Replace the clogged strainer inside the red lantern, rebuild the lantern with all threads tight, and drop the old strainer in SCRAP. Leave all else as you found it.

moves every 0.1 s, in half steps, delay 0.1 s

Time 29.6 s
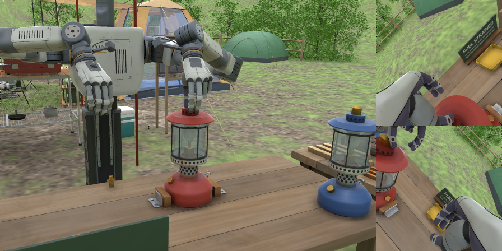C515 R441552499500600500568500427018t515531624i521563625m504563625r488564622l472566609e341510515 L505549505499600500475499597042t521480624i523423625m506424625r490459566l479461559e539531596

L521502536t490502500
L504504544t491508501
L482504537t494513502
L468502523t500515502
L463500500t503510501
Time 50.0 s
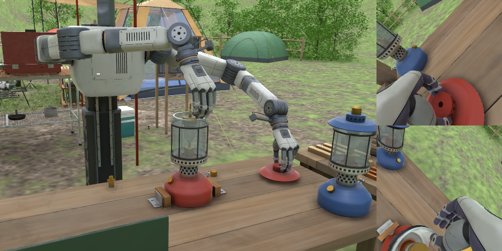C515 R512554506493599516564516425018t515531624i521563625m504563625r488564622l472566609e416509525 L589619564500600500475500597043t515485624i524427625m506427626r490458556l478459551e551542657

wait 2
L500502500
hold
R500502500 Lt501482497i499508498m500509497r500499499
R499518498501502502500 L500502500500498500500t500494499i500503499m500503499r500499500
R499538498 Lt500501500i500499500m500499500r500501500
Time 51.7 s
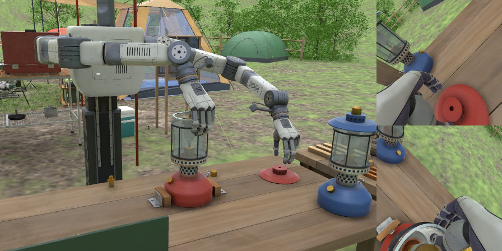C515 R512567506493598516563517425018t515531624i521563625m504563625r488564622l472566609e416515524 L589606564501600500474500597068t514495624i524412625m507412626r490460565l478461559e552537660

hold
hold
R498500501498500501500t500505500i500495500m500496500r500495500l500495500
R497500502
R498500504t500505500i500495500m500496500r500495500l500494500
R498500501500498500500t500505500i500495500m500496500r500495500l500494500
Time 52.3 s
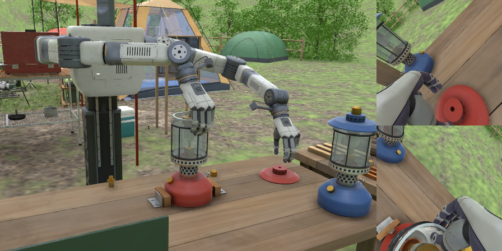C515 R511567506492598516563517425010t515535624i521558625m504560625r487559622l472561609e416515524 L589606564500600500474500597068t514495624i524412625m507412626r490460566l478461559e552537660

Rt500505500i500495500m500496500r500495500l500494500
R500500500500500500500t500505500i500494500m500495500r500494500l501494500
Rt500501500i500497500m500501500r500495500
Rt502519492i499490495m500496497
Rt505536480i498481490m501491495
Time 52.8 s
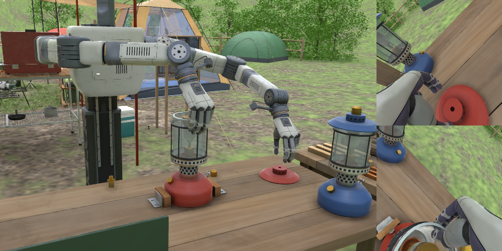C515 R511567506492598516564517425002t515538625i521553626m504557625r487551622l473553609e416515524 L589606564500600500474500597068t514495624i524412625m507412626r490460566l478461559e552537660

Rt508545469i498475485m501487493
Rt507542471i497474485
Rt506542471m501485492r500499500l500499500
Ri497473485
Rt506541472m500484492
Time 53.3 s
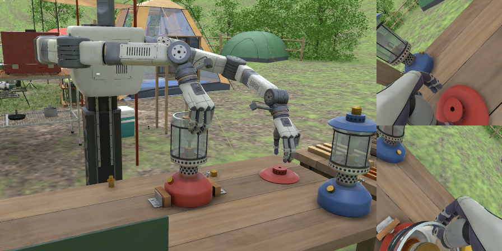C515 R511567506492599515564517425000t516543623i522553625m506558625r487550622l473552609e416515524 L589606564500600500474500597068t514495624i524412625m507412626r490460566l478461559e552537660

hold
hold
R500490500 L482492488499506506500t501496500i500503500m500502499
R500476500 L462484475498512511500t501489500i500506500m499505499r500500498l501500499
R500454500 L440474457497518517500t501495500i500503500m500503499r500501500l501500500
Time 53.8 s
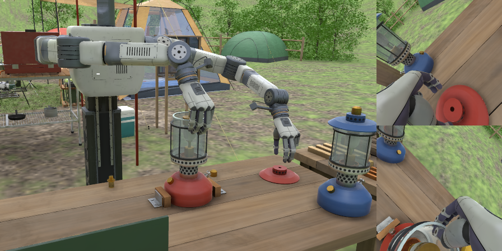C515 R511567506492599515564517425000t515543623i521553625m505557625r487550622l473552609e416515524 L588606564499600500475500597066t515494624i524413625m507413625r490460566l478461559e552537660

R498434501 L425468448495520521500t500501500i500499500m500500501r500500501
R498404501 L411464438495524524500i500498500m500499501r500500501l500500501
R500382500 L407462436497526527500
R500368500 L405460433500526527500e500514441
R498366501 L405460433500526527500t500501500
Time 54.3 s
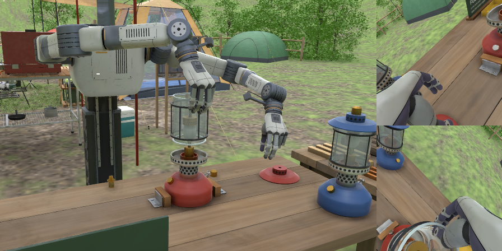C515 R511548506493599515564516425000t515543623i521553625m505557625r487550622l473551609e416505525 L569598550481598499494500600061t515491624i524415625m506415626r490460566l479461560e552541652

R498366501e520426538 L404460431500526527500
R489374498501502502500e511426539 L405462433503526528500
R455408493501506502500 L404462431504526526500
R417452484501510502500 L403462430504526526500
R389508476503512500500 L401462428506526525500
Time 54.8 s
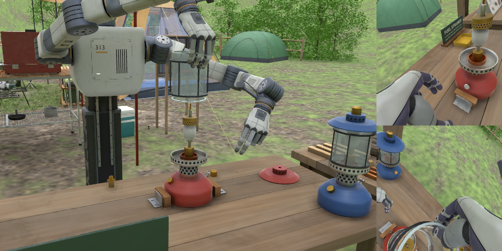C515 R509517506492599515562517424000t515543623i521553625m505557625r487550622l473551609e417488532 L544588533459591507517500599062t515492624i524415625m506415626r490460566l479461560e550545632

R382546474502512499500 L400462427506526525500
R388574477503512500500 L406464432508524524500
R396582482501512502500e389552449 L417468439509522523500
R401584483501510502500e398552460 L433474452508518519500
R401586483501510502500 L447480464505514514500
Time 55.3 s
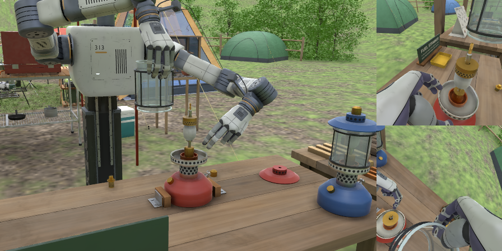C515 R482528500495599516554517418000t515543623i521553625m505558625r487550622l473551609e389493516 L520578517443579523537500593062t515492624i524415625m506415626r490460566l479461560e541547607

R400586481501512502500 L470488479502508506500
R399586484501512502500
R401584483501510502500
R404582483501510502500 L502500503
R401584483503512500500
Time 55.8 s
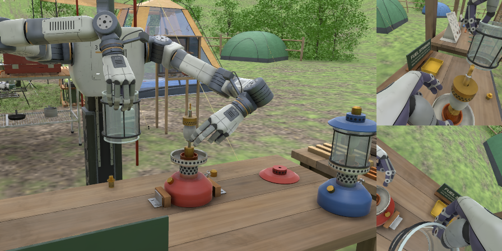C515 R454552495496599516545516412000t515543623i521553625m505558625r487550622l473551609e358507511 L513575512440575529544500590062t515492624i524415625m506415626r490460566l479461560e536546598

R400586481503512500500
R400586481503512500500
R401584483501510502500
R401584483501510502500t507541473m500483491
R403584481501510502500
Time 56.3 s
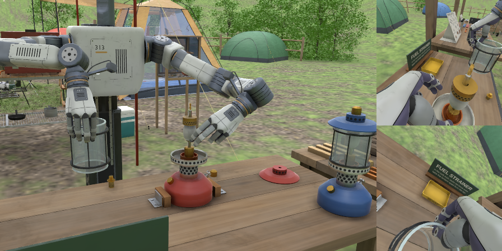C515 R429575490498598517536517408000t515543623i521553625m505558625r487550622l473551609e336518517 L513575512440575528544500590062t515492624i524415625m506415626r490460566l479461560e536546598

R411584483501510502500
R423584486501510502500
R450574492
R472558495500504500500e489514508
R490540497e498506501
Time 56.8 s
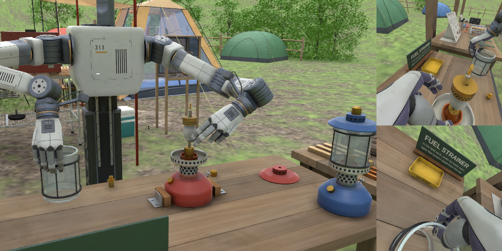C515 R411594487499598518530518406000t515543623i521553625m504557625r487550622l473551609e325524522 L513575512441575528544500590062t515492624i524415625m506415626r490460566l479461560e536546598

R496524498
R500510500
hold
hold
hold
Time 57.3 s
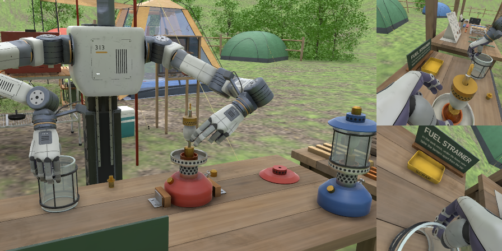C515 R410600486499598517529517406000t515543623i521553625m504557625r487550622l473551609e325525522 L513575512440575528544500590062t515492624i524415625m506415626r490460566l479461560e536546598

R500504503t504532482i498479490m501487494 L491514504t500495500i500506500m500505500
R499508506t501512495i499493497m500495498 L480526510
R499514506t500499500i500501500m500501500r500501500l500501500 L472536513t500495500i500505500m500505500e505518521
R498520504t500497500i500503500m500503500r500504500l500504500 L471536514t500496500i500505500m500505500
R498522501t500495500i500505500m500505500r500505500l500506500 L472536513t500496500i500505500m500506500
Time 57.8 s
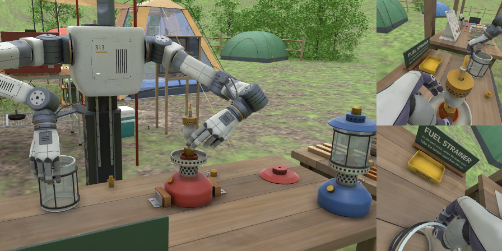C515 R410601487499598517529517406003t515540624i521556626m503559625r487551622l473553609e325526522 L508581514441575528544500590049t515486624i524422625m506421626r490460566l479461560e537549601

R500516500500500500500t500489500i500508500m501509500r500512500l500512500 L474532512t500496500i500505500m500506500
R502506496t500491501i500507500m501506500r500509500 L484520509t500496500i500505500m500506500
R503496493t500495501i500503500m501500500r500507500l500507500 Lt500496500i500504500m500506500
R503484493 L500500500t500496500i500504500m500506500
R502468496m500497500 Lt500496500i500504500m500506500
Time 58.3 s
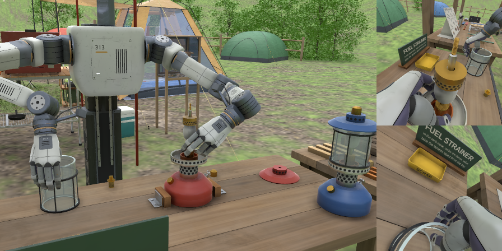C515 R410602486499598518529517406018t515531624i521563625m504564625r487563622l473565609e326526522 L505586516440575528543500590035t515480624i524429625m506431626r490460566l479461560e537552604

R500444500 Lt500496500i500504500m500506500
R500422500 Lt500496500i500504500m500506500
R500416500 Lt499500500i500504500m500506500
R500428500 Li500504500m500501499
R500458500 Li500504500
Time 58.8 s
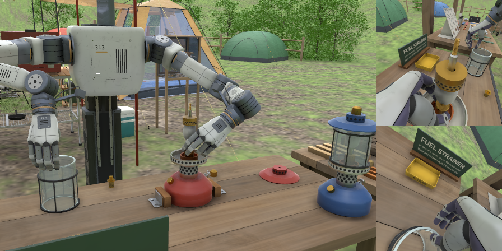C515 R410585486499598517529517406018t515531624i521563625m504563625r487563622l473566609e323520523 L505586516440575528543501590027t515478625i524436625m506437626r490460566l479461560e537552603

R500484500 Li500504500
Li500505500
Lt501488498i499504499m500505498
Lt503469490i498513495m499514494r500500497l500500498
Lt504462486i497516493m499518492l501500497
Lt504464486i497517493r500500497
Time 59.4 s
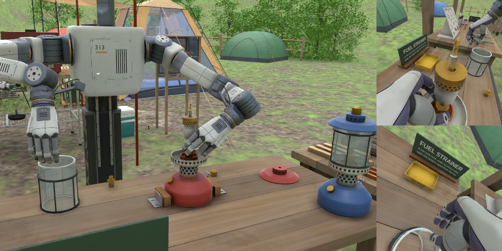C515 R410583486499598517529517406018t515531624i521563625m504563625r487563622l473566609e323520523 L504586516441575529544500590022t515475624i524439625m506438625r490460564l479461558e537552604

Lt504464486i497518493m500518492r500500497l501499497
Lt504463485i497519492m500519491r500500497
Lt504462484r500500497l500500498
Lt504458481i496521491m498521489r500500497l500500498
L501500502500490500500t505452475i496524489m497525487l500500498
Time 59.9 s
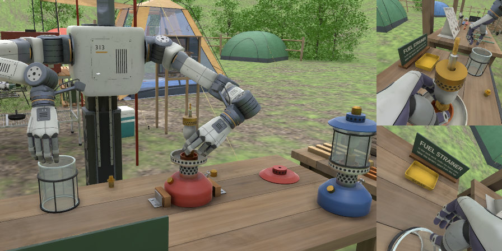C515 R410583485499598518529517406018t515531624i521563625m504563625r487563622l473566609e323520523 L505586516441575529543500590022t516475624i524439625m508438625r490460560l479460554e537552604

L502500503500470500500r500499498l500499498
L504500505500456500500r500499498l500499498
L504500505500450500500
R500500500 L504502505501450502500
L504502505501448502500m500524487r499499499l500499499
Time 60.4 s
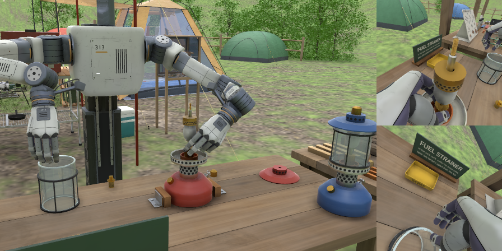C515 R410583486499598517529517406018t515531624i521563625m504563625r487563622l473566609e323520523 L504586516436575513519500598021t515474624i522439625m505438625r490459557l478459552e541554615

L504502505500450500500
L502502506500450500500e523480550
L501502504501460502500t505452475r500498500
hold
hold
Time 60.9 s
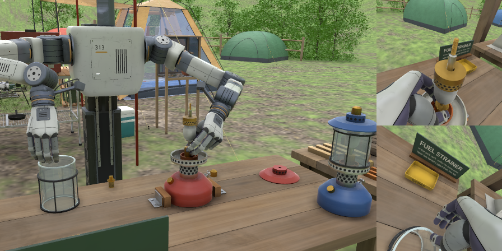C515 R410583486499598517529517406018t515531624i521563625m504563625r487563622l473566609e323520523 L505586516436575484476500597021t515474624i522439625m505438625r490457556l478458551e547551629

L502500499500500500500
hold
Lt503463485i499519492m500519491
Lt501486497i500507498m500507498
Lt500501500i499499500m500499500
L500500500t500503500i498497500m499497500
L504502495500500503500t500504500i499495500m500495500
L531506471497500520500t500512499i500483499m500483499r500502503l500502504
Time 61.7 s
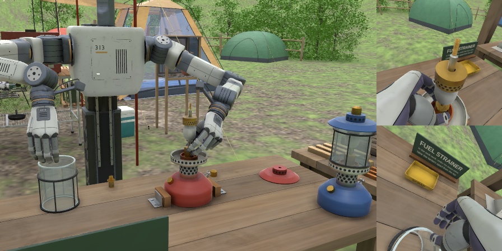C515 R410583486499598517529517406018t515531624i521563625m504563625r487563622l473566609e323520523 L505586516436575484475500597027t515478625i522436625m505436626r490457556l478458551e547551629

L551506448491500536500t500521499i501476500m501477500r500501503l500501503
L537506456491500529500t499517498i501482500m501483500r500502506l501502506
L502504479t499506499i501492500r500501503l501500503
L474500494t500501500r500500502l500500503
L464500499500498500500t501497501r500500502l500500502
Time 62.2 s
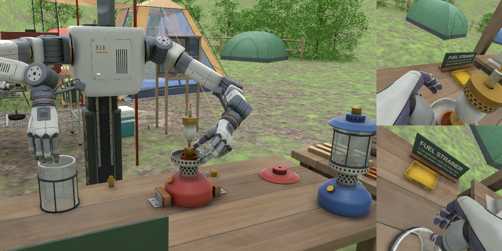C515 R410583486499598518529517406018t515531624i521563625m504563625r487563622l473566609e323520523 L511586509424562481476500597075t514503623i523413625m506413625r490459562l478460556e543557624

L462502495t503494501
L465502496t504491501r500500502
L473502514t503489500r500500502l501500501
L490502537t502489500
L530500535t501492500r500501501
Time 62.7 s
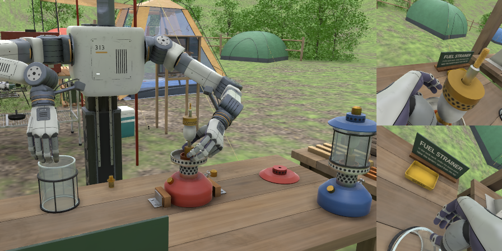C515 R410583485499598518529517406018t515531624i521563625m504563625r487563622l473566609e323520523 L503586511424562481475500597068t516496624i523413625m506413625r490459565l479460559e544557627

L567498514t500499501r500501501l500501501
L557500473t499501501
L524502448
L489500461t499501500
L474498494500500500500e501494494
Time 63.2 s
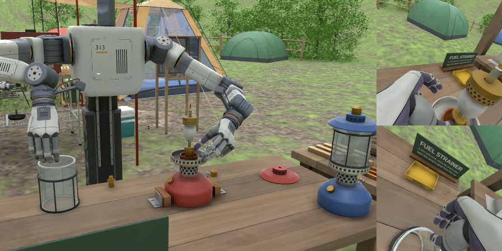C515 R410583486499598517529517406018t515531624i521563625m504563625r487563622l473566609e323520523 L513586508424562480475500597070t514497624i523413625m506413625r490460566l479461560e543557623

L464500509t503495500
L461502504t505495501
L455506496t508496501
L454506494t510493501
L461506514t511489501
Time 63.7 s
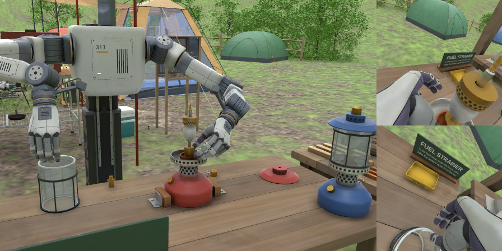C515 R411583486499599517529517406018t515531624i521563625m504563625r487563622l473566609e323520523 L508585510424562481476500597074t509501623i523413625m506413625r490460566l479461560e543556624

L485500533t507486501
L532502534
L568498512t498500500
L560500474t496504500
L523500446
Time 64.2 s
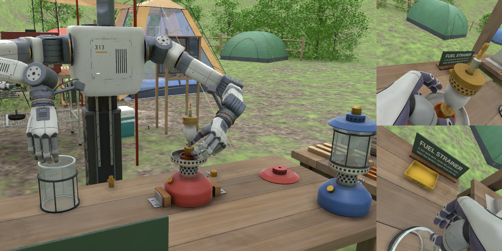C515 R410583486499598517529517406018t515531624i521563625m504563625r487563622l473566609e323520523 L512586514424562480475500597062t518490625i523413625m506412625r490460566l479461560e544556628

L489500461t498503500
L474500494t499501500
L463502510t502494500
L458504503t504494501e504496502
L455506496t507495501
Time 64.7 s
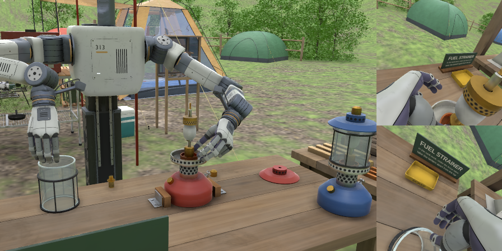C515 R411583486499598517529517406018t515531624i521563625m504563625r487563622l473566609e323520523 L510585509424562481476500597069t509497623i523413625m506413625r490460566l479461560e543556624

L452506495t509493501
L461506514t510488501
L485502533t507486501
L532502534t503490501
L568500512t498500500
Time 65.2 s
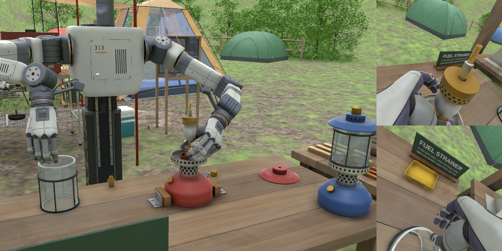C515 R410584485499598518529517406018t515531624i521563625m504563625r487563622l473566609e323520523 L503586513424562481475500597062t519490625i523413625m506413625r490460566l479461560e545556629

L559498472t496504500
L521500448t496505500
L489500461
L474500494
L463502510t502495500
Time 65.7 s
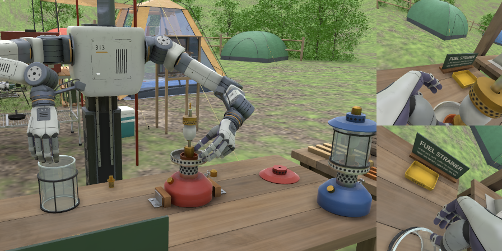C515 R410583485499598518529517406018t515531624i521563625m504563625r487563622l473566609e323520523 L512585508424562481475500597070t512498624i523413625m506413625r490460566l479461560e543556623

L456504504t504495500
L455506496t507495501
L454506494t509493501
L462506512t510489501e507496517
L480502534t507486501
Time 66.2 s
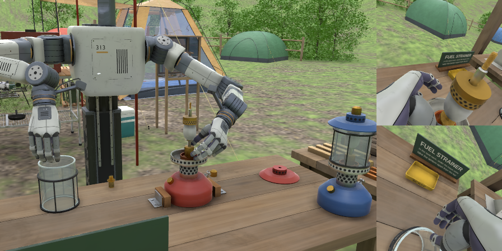C515 R410583486499598517529517406018t515531624i521563625m504563625r487563622l473566609e323520523 L504585509424562482476500597072t515499624i523413625m506413625r490460566l479461560e544556625

L494500536t503490500
Lt498500500
Lt496504500
Lt496505500
hold
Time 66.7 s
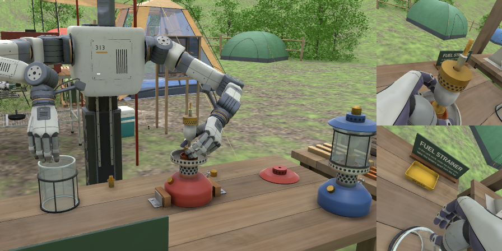C515 R410583486499598517529517406018t515531624i521563625m504563625r487563622l473566609e323520523 L503585515424562480475500597064t516492624i523413625m506413625r490460566l479461560e545555629

hold
hold
L501500502
hold
hold
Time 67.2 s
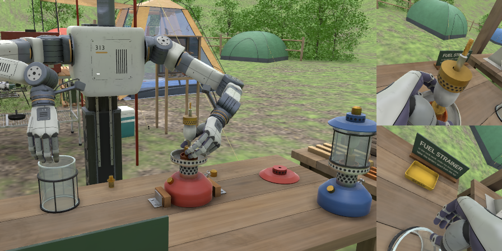C515 R410583486499598517529517406018t515531624i521563625m504563625r487563622l473566609e323520523 L503585515424562480475500597066t515493624i523413625m506413625r490460566l479461560e545555629

hold
hold
L537500500
L570500494
L564502469
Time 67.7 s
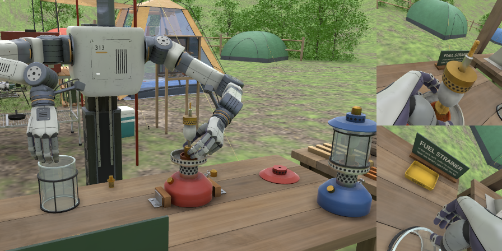C515 R410583486499598517529517406018t515531624i521563625m504563625r487563622l473566609e323520523 L509585514424562480475500597066t515493624i523413625m506413625r490460566l479461560e545555630

L526502447
L490500463
L474500494
L463502510
L459502505t505496501
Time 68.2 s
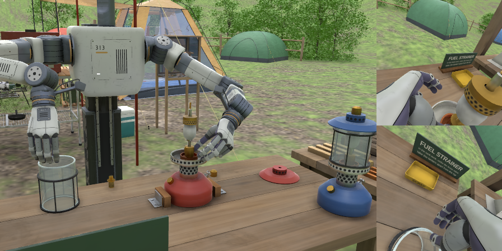C515 R410583486499598517529517406018t515531624i521563625m504563625r487563622l473566609e323520523 L511585509424562481475500597068t509496623i523413625m506413625r490460566l479461560e544556624

L456504497t508496501
L455506496t510493501
L465504513t509489501e507492517
L487500534t506488501
L533500535500498500500t503492501
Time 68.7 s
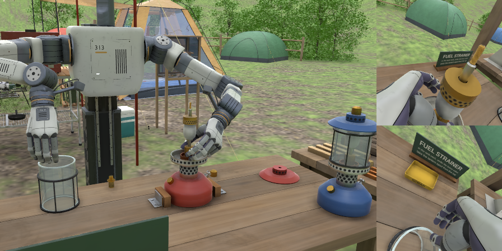C515 R410584485499598518529517406018t515531624i521563625m504563625r487563622l473566609e323520523 L503585512424562481476500597064t519492624i523413625m506413625r490460566l479461560e545555627

L567500514t498500500
L557500473t496504500
L523500446
L489500461
L474500494
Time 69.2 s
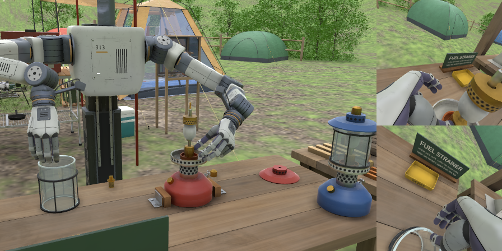C515 R410583485499598518529517406018t515531624i521563625m504563625r487563622l473566609e323520523 L512585508424562481475500597071t513499624i523413625m506413625r490460566l479461560e543556623

L464502509
L459504505t504495500
L455504496t506495501
L456504494t508491501
L467504512t507488501
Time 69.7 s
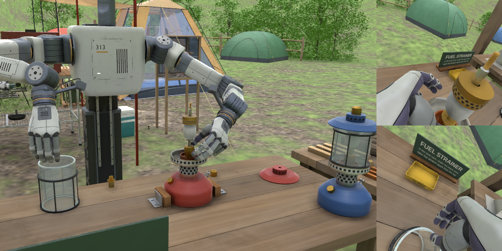C515 R410583486499598517529517406018t515531624i521563625m504563625r487563622l473566609e323520523 L505585509424562482476499597073t514501624i523413625m506413625r490460566l479461560e544556624

L489502535t505487501
L533500535t502491500
L567500514t499501500
L559500472t497504500e497498475
L521502448t497505500
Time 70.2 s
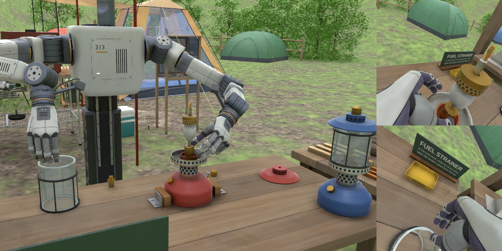C515 R410583486499598517529517406018t515531624i521563625m504563625r487563622l473566609e323520523 L512585513424562480475500597063t517491625i523413625m506413625r490460566l479461560e545555628

L490500463
L474500494
L463502510t502495500
L459504505t504495501
L455504496t507495501
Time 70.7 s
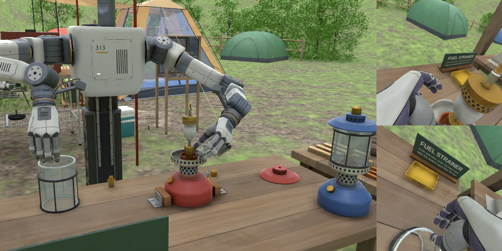C515 R411583486499598517529517406018t515531624i521563625m504563625r487563622l473566609e323520523 L510585510424562481476500597070t510497623i523413625m506413625r490460566l479461560e544555624

L456504494t508492501
L466504515t508488501
L490502537t505488501
L533502535t503491500
L567498511t498501500
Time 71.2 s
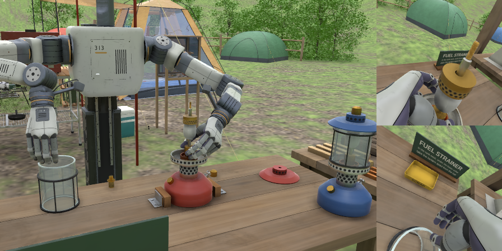C515 R410583486499598518529517406018t515531624i521563625m504563625r487563622l473566609e323520523 L505585514424562481475500597061t519489625i523413625m506413625r490460566l479461560e545555629

L559500472t497504500
L523500446t497505500
L489502461
L474500494e501494494
L463502510t502495500
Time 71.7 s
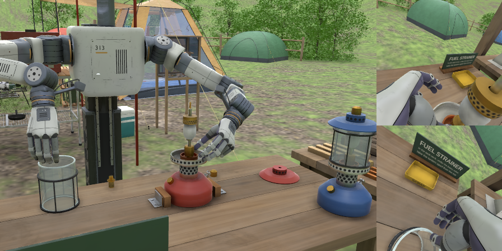C515 R410583485499598518529517406018t515531624i521563625m504563625r487563622l473566609e323520523 L512585508424562481475500597071t513498624i523413625m506413625r490460566l479461560e543556623

L459502505t504495501
L455504496t506495501
L456506494t508493501
L465504513t508488501
L489502535t505488501
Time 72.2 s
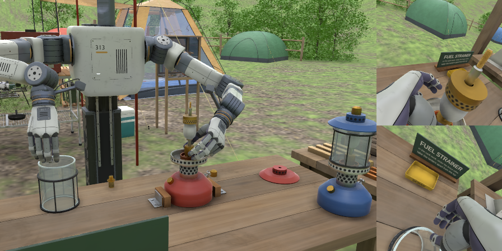C515 R410583486499598518529517406018t515531624i521563625m504563625r487563622l473566609e323520523 L503585510424562481476500597069t516496624i523413625m506413625r490460566l479461560e544555625

L533500535t503491501
L567500514t498501500
L557498473t497504500
L523502446
L489500461t498503500
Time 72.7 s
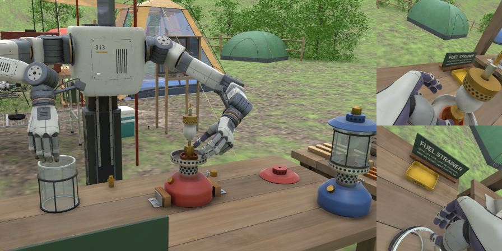C515 R410583486499598517529517406018t515531624i521563625m504563625r487563622l473566609e323520523 L513585510424562481475500597065t516493625i523413625m506413625r490460566l479461560e544555625

L474500494
L464502509t502495500e505494506
L459504505t504495500
L455504496t506495501
L456506494t508492501
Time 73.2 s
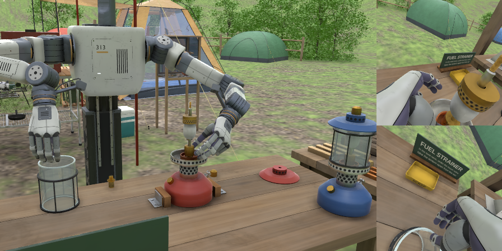C515 R411583486499599517529517406018t515531624i521563625m504563625r487563622l473566609e323520523 L507584510424562482476499597073t512501624i523413625m506413625r490460566l479461560e544554624

L468504513t507489501
L484502539t503489500
L495500538t500496500
L498500521t497502500
Lt497504500
